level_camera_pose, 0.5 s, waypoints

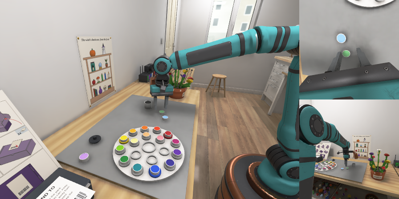R 66 349 663, 0 100 -1, -98 0 -20, 46. Camera 417, 1 42 91, 100 -2 0
R516587416500600499402500480046

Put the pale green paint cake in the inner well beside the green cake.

R519588421500600500401500484046
